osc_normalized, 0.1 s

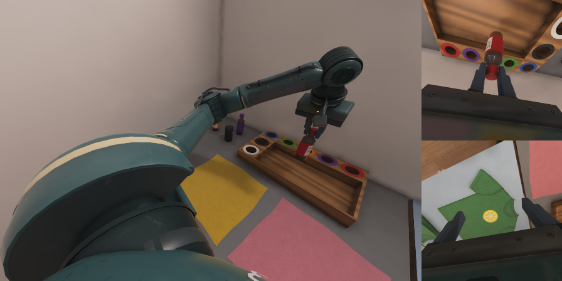R 320 -267 262, 0 0 -100, 0 100 0, 110. L 560 207 185, 39 5 -92, -14 99 -1, 22. Base. Camera 78 73 423, 45 68 -58, 83 -56 0

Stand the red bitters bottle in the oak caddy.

[0.000, 0.000, 0.000, 0.000, 0.000, 0.000, -1.00, 0.106, -0.106, 0.010, -0.002, -0.001, -0.038, 0.71, 0.000, 0.000, 0.000]
